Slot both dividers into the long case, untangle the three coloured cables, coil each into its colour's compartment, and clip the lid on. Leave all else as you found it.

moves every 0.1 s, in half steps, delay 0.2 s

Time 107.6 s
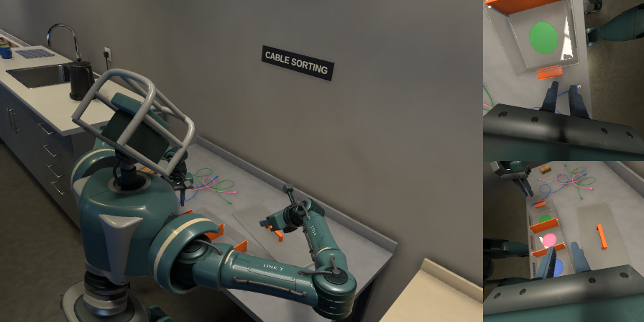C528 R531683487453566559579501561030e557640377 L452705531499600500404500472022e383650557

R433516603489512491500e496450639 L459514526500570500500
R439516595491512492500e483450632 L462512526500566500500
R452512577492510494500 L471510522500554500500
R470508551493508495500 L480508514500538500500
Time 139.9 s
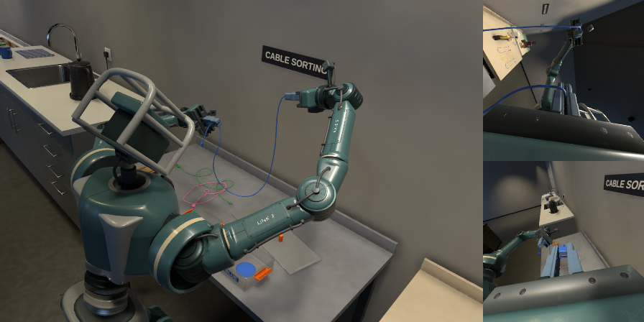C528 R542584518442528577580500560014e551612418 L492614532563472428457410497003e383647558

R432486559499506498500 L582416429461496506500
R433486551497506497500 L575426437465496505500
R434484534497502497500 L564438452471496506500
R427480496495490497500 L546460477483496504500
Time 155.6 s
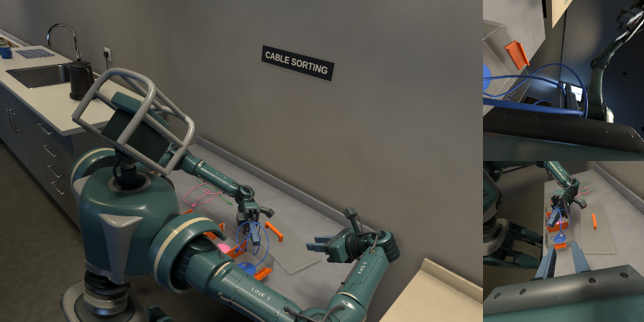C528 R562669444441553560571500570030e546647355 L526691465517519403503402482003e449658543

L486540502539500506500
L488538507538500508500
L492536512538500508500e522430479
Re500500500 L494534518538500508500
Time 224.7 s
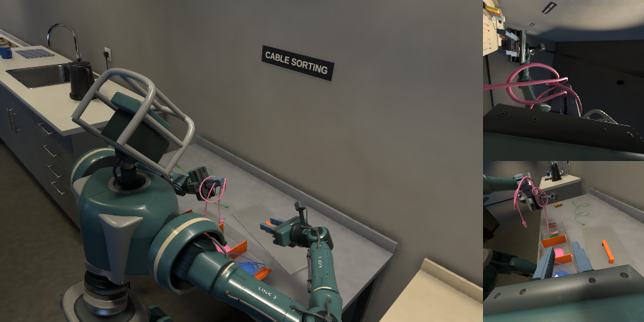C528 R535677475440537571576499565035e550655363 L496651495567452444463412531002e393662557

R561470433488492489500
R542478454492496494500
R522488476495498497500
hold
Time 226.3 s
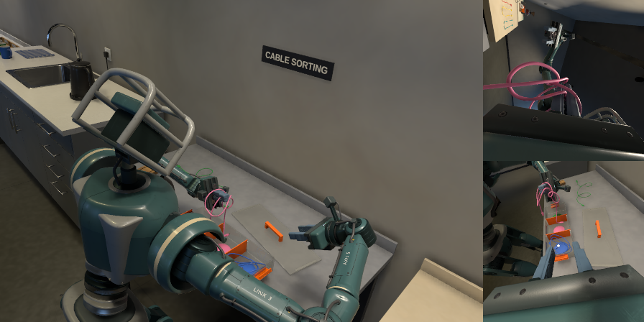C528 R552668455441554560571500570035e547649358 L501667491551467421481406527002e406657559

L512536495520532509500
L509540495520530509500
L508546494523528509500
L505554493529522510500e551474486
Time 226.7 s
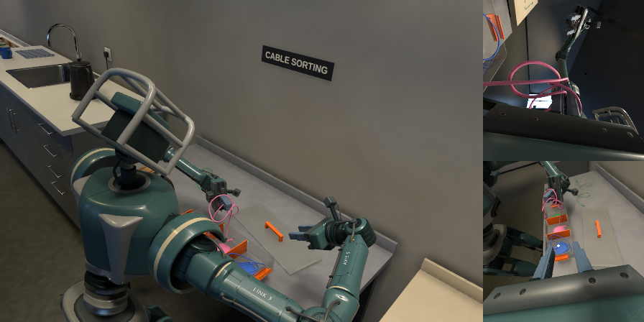C528 R552668455441554560571500570035e547649358 L503675490533482407493402516002e418651558

L502558493533514509500e538466489
L496560493538508508500
L494560492538506508500
L489552493538502508500
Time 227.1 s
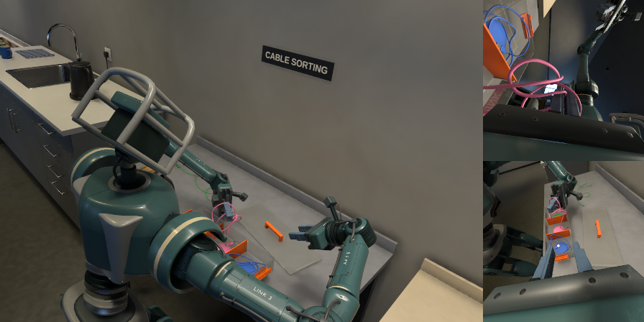C528 R552669455441554560571500570035e547649358 L504686489520505402501400495002e429645556

L488550495538500508500
L489546499539500506500e502462496
L488544502539500506500e503466495
L491540508539500506500e503470495
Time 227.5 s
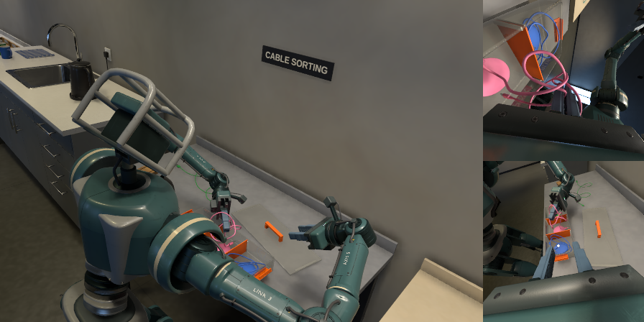C528 R552668455441554560571500570035e547649358 L501697487517532407506405468002e431638554

L493538511538500508500e512468490
L496536517538500508500e515466487
L495534519539500506500e516460484
L495532519539500506500e519462482
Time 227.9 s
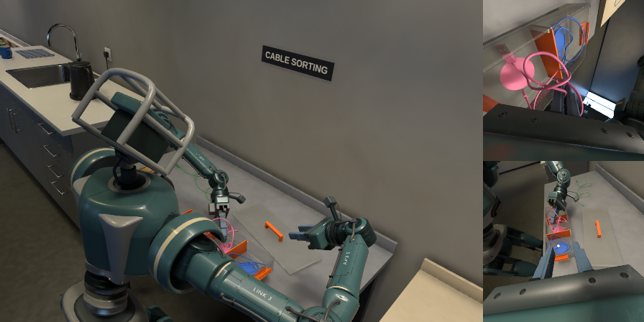C528 R552668455441554560571500570035e547649358 L500706489514558420510418443002e433632553

L495532519538500508500e520464481
L497532518538500508500e525466477
L497530518538500508500e529468473
L497528518539500506500e534470469
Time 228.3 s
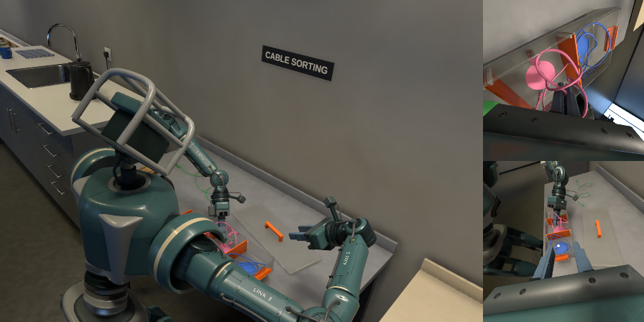C528 R552668455441554560571500570035e547649358 L499713494511579439514438423002e437624549

L497528515539500506500e537468464
L497526515538500508500e542468457
L497526515538500508500e544472453
L496522514534500506500e539480457
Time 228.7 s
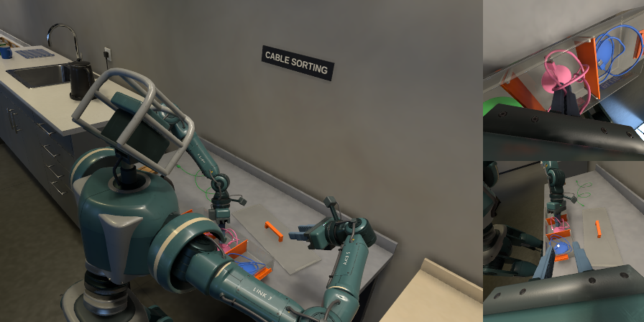C528 R552668455441554560571500570035e547649358 L498719497507593464516463408002e443618543

L496520511529500504500e537482456
L499514508521500503500e527490470
L499508506513500503500e516500484
hold
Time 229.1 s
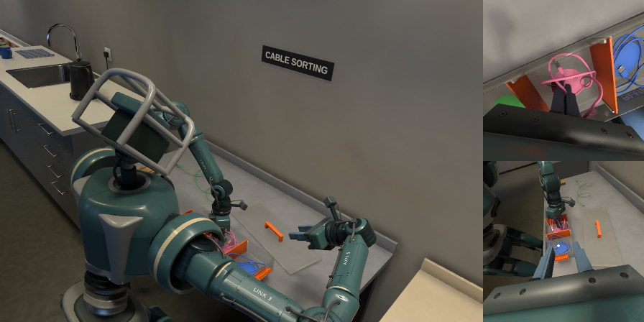C528 R552668455441554560571500570035e547649358 L498724500503599486517486402002e452613534

hold
L500500500500500500500
hold
L500500500500500500510
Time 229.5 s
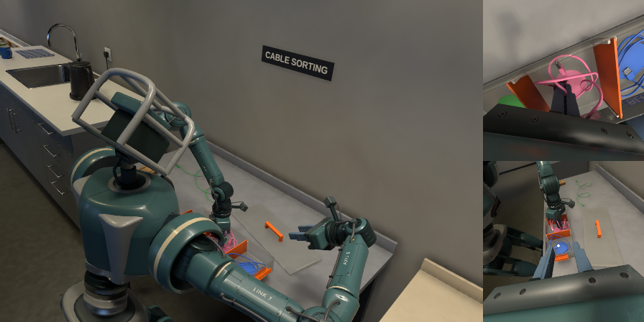C528 R552668455441554560571500570035e547649358 L498724500502599490517489402002e454613532

L502500499500500500507
hold
L500500500
L500496500
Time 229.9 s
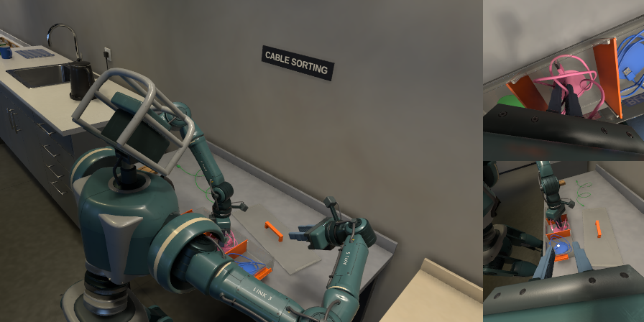C528 R552668455441554560571500570035e547649358 L498724500502599490517490402008e454613532

L500478500e486496512
L500458500e473490520
L498442501e467478517
L501430502
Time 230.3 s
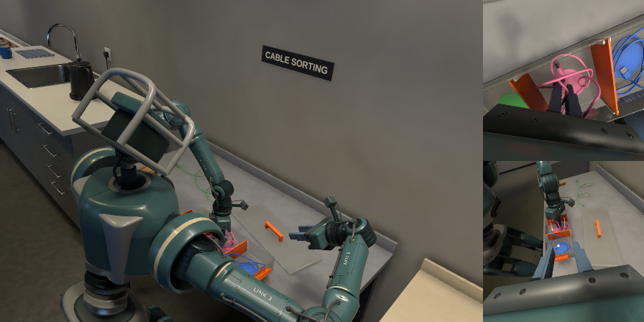C528 R552668455441554560571500570035e547649358 L498721500502599490517490402008e453612532

L505420506
L508412509
L513408513
L514408514
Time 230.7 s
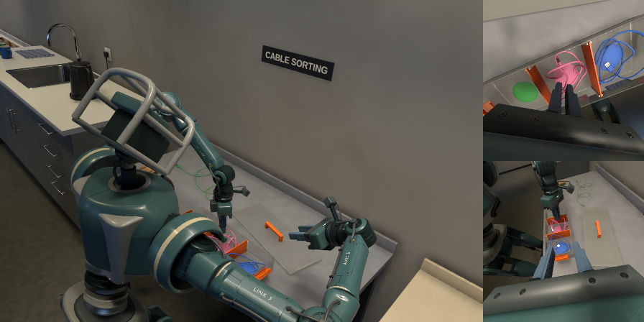C528 R552668455441554560571500570035e547649358 L498706501502599490517490402008e445606535

L512426511
L506450508
L504478505
L501494502
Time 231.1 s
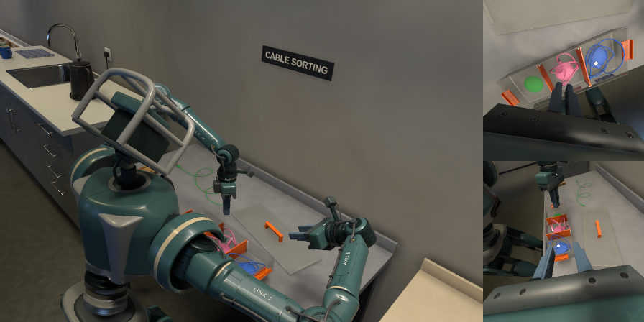C528 R552668455441554560571500570035e547649358 L501688504502599490517489402008e438600536

hold
hold
R494506518499502498495 L500508521503506500505
R486512540495504497500 L497518549503512500500
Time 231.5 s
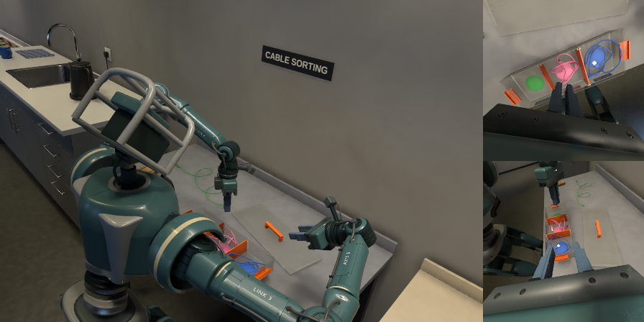C528 R552668455441554560571500570035e547649358 L501686504502599490517489402008e437599536

R477520569492506494500 L497530583504520499500
R474526590491510492500 L496538608504526499503
R469530604489512493500e533518571 L495542622506532498500
R465532610488512492500 L493544629507534499500e472562547
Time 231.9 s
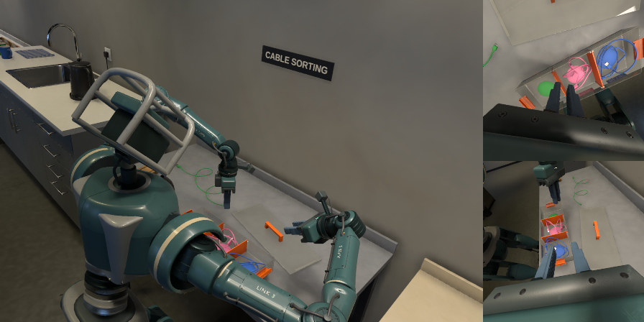C528 R548672465445558560574501568030e550651362 L501691516501600492507492401016e435603540

R463532612488512489500 L493544631507532499500
R464534613488514489500 L491544630507532499505
R466534612488514492500 L493542623507532499500
R465532610488514492500 L496538610507530499500
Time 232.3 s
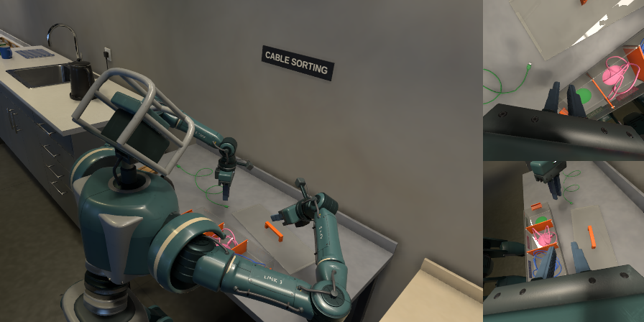C528 R541678489454566559579501561030e557654380 L499700543500600495483496401020e430615549

R468530602489512491500 L497528583504522499500
R472526591489512491500 L498518554504514499500
R481520568492510494500 L501508526
R489514543496506495500 L501502507502502499500
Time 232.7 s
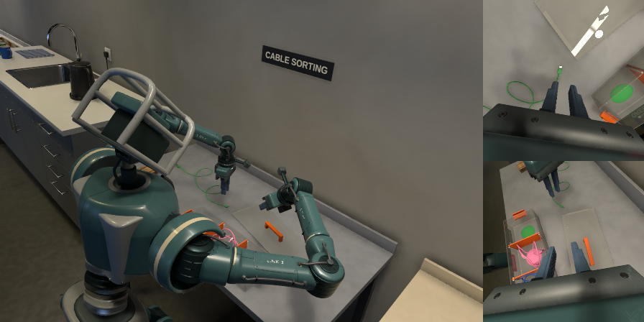C528 R534685511463574557584501554030e560656403 L498707564500600499465499406021e428625553

R495508519
hold
hold
hold
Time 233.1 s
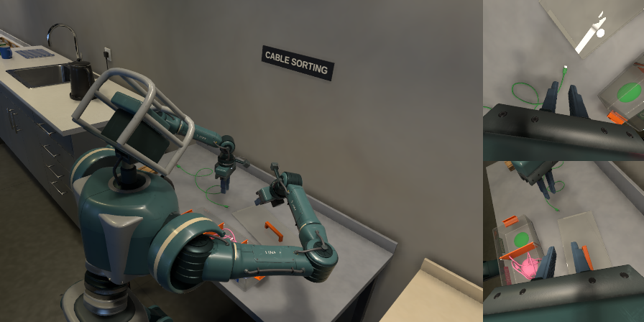C528 R531687519467576556586500551030e559655415 L498708566500600500463500407021e428626554

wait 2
L496514501
L493532504
L487552503e492542512
L487562503e492548512
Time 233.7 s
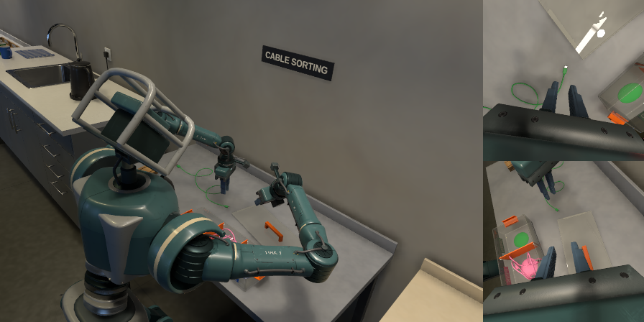C528 R531687519467576556586500551030e559655415 L497710566500600500463500407021e428626554

L488564502e498540507
L494556502
L496544501
L498532501
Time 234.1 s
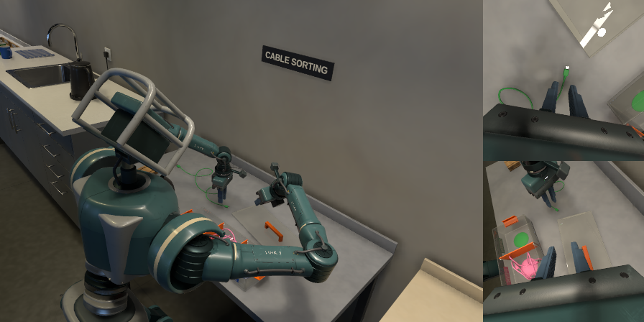C528 R531688519467576556586500551030e559656415 L495722567500600500463500407021e427635556

L500516500
hold
hold
L500502500500500500479
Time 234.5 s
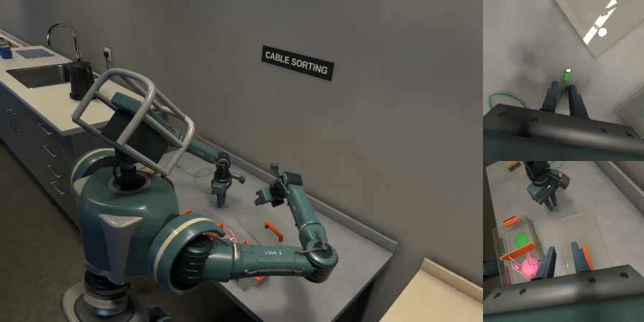C528 R531687519467576556586500551030e559656415 L494728567500600500463500407021e428638556

hold
L500502500
hold
hold
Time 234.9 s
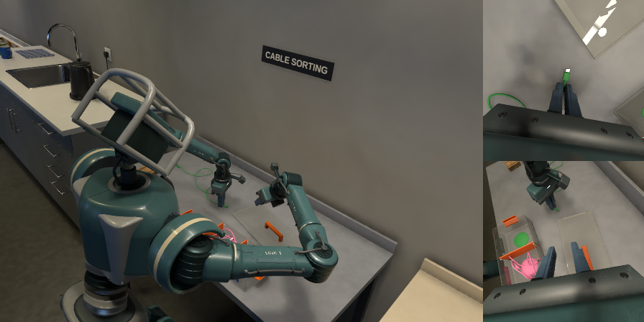C528 R531687519467576556586500551030e559656415 L494728567500600500463500407003e428638556

hold
R486504512 L500494497494506492500
R466508525 L501482494486514483500
R441514542 L497472490477524472500
R423518551 L497468484470532465500
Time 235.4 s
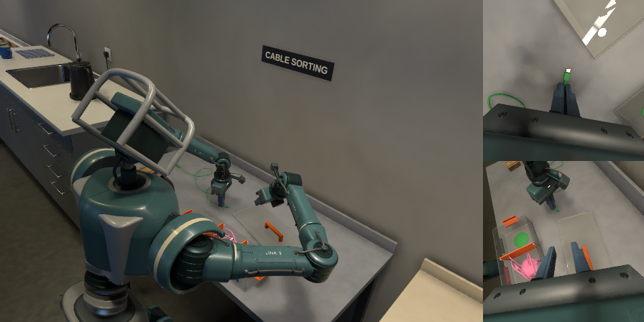C528 R531688520467576556586500551030e558656415 L494727567502600498462499407002e427639556

R412522560 L496474483467536460500
R409524566 L495482481465536459500
R416534565e463504578 L493490482465536459500
R426546564 L493496482465538459500
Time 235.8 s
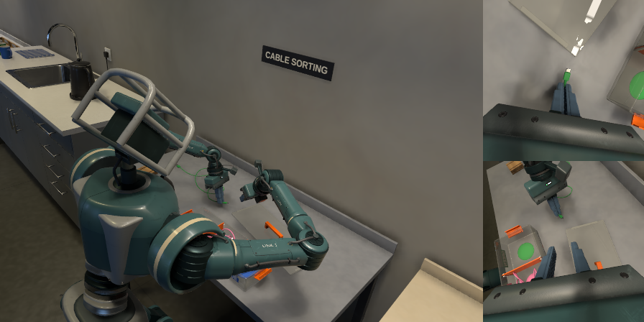C528 R516691530467576556586500551030e555657428 L494722564523594476442493419002e413643559

R443554560 L493500482467536460500
R458558553 L492500484471534465500
R474548537 L493500488478526474500
R485534523 L495500491486516483500
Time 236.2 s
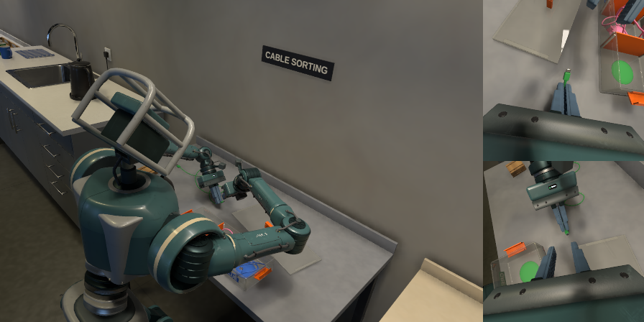C528 R500700544467576556586500551030e546660444 L492720560538575446422495438002e407655559

R495516509 L498500494492508491500
R498504504
hold
hold
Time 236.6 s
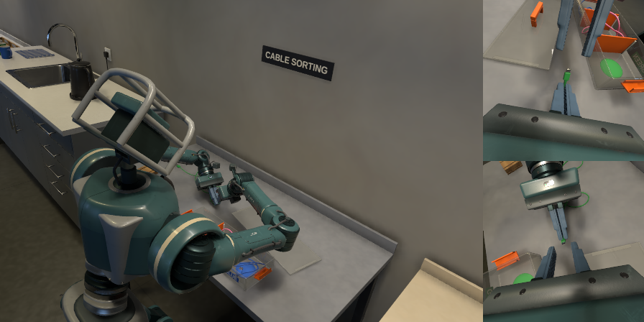C528 R496708549467576556586500551030e541664449 L491720558540562432414500449002e409661558

hold
hold
R495512507500500500497
R492524515
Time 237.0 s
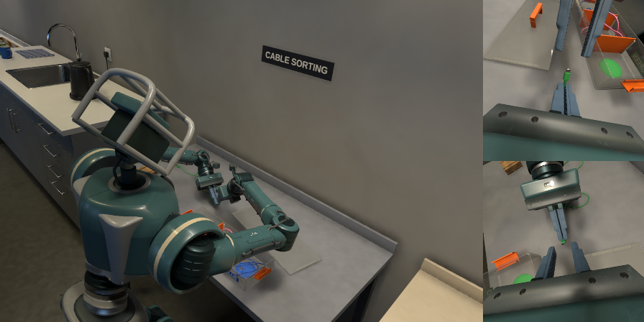C528 R496708550467576556586500551030e541664449 L491720558540562432414500450002e409661558

R487532522
R487532522
R487530519
R489522515
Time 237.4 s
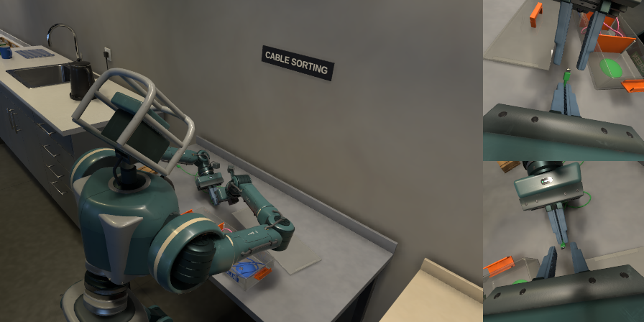C528 R494713553467576556586500551027e538665451 L491720558540562432414500450002e409661558

R494512508
hold
hold
R500500500500500500473
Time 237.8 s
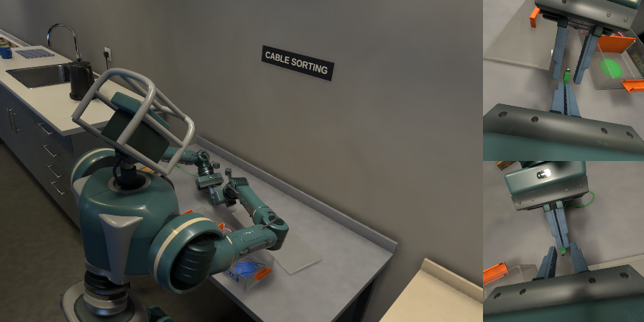C528 R492717555467576556586500551027e534668454 L491720558540562432414500450002e409661558

hold
hold
hold
hold
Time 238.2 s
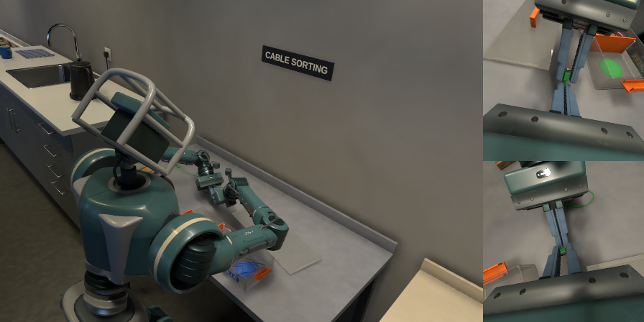C528 R492717555467576556586500551011e534668454 L491720558540562432414500450002e409661558

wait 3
L500500500500500500510
L500500500500500500508
hold
hold
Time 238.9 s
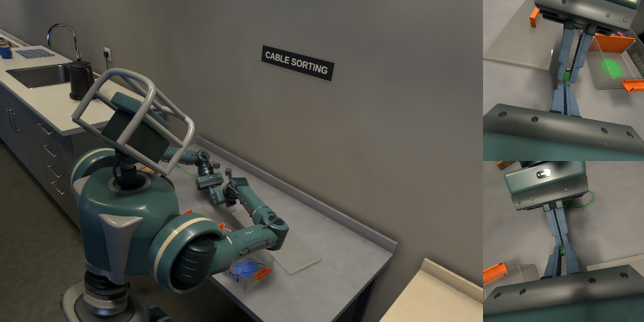C528 R492717555467576556586500551010e534668454 L491720558540562432414500450007e409661558

R504490492
R512474480
R520452465 L502508499504500502500
R529432450 L502524499511500507500
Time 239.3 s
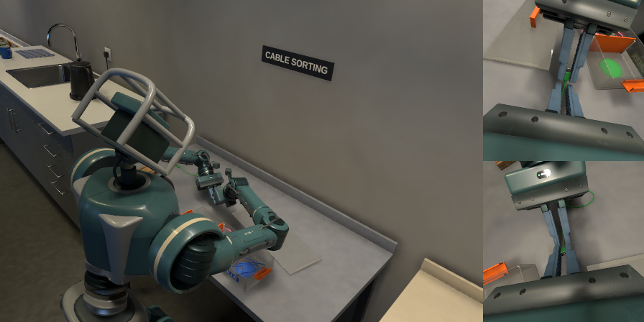C528 R492716555467576556586500551010e535668454 L491720558540562432414500450010e409661558

R535420442501500502500 L502530499519498513500
R537420438504500505500 L502524499527494517500
R539420434508498506500 L502516499531492518500
R540422433512498508500 L502508499531490521500e504456507
